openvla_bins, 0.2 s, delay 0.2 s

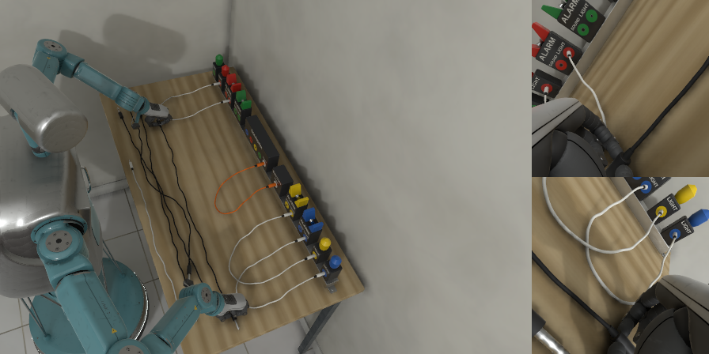R -97 420 1301, -3 73 68, 91 -26 32, 2, tips 18 34 105, 18 58 107, 7 44 70. L -422 -207 1720, -20 42 88, -90 28 -34, 2, tips 18 -34 106, 18 -58 107, 7 -44 70. Base. Camera 1295, 11 -59 -80

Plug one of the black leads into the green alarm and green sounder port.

128 119 122 127 127 126 0 127 125 129 128 130 129 128 128 127 129 125 121 128 129 129 0 128 131 129 128 126 129 128 128 127 128 128 128
